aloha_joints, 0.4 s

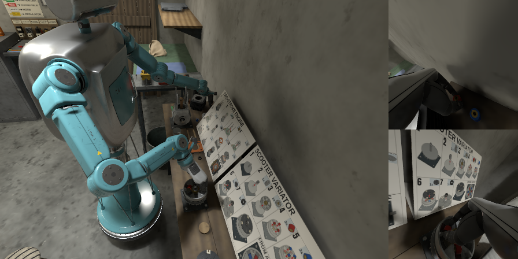R joints 45 40 -74 100 15 -84 114, 481 -241 97, 12 12 -99, 67 -74 0, 9, tips 15 30 125, 16 63 126, 7 43 72. L joints 34 24 -13 44 -9 -54 89, 539 500 15, 21 -5 -98, -23 -97 0, 5, tips 15 -32 124, 16 -60 126, 6 -44 68. Torso joints 445. Base. Camera 445 -732 836, -1 75 -66, 100 6 6
[0.589, 0.421, -0.234, 0.762, -0.151, -0.947, 1.554, 0.05, 0.015, -0.032, 0.124, 0.016, -0.060, 0.126, 0.006, -0.044, 0.068, 0.792, 0.701, -1.285, 1.743, 0.259, -1.472, 1.989, 0.09, 0.015, 0.030, 0.125, 0.016, 0.063, 0.126, 0.007, 0.043, 0.072, 0.445, 0.000, 0.000, 0.000]

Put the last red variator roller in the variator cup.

[0.535, 0.446, -0.219, 0.906, -0.130, -1.014, 1.534, 0.00, 0.016, -0.043, 0.121, 0.018, -0.049, 0.122, 0.007, -0.044, 0.063, 0.806, 0.718, -1.276, 1.783, 0.283, -1.495, 1.986, 0.09, 0.016, 0.030, 0.125, 0.016, 0.062, 0.126, 0.006, 0.043, 0.073, 0.445, 0.000, 0.000, 0.000]
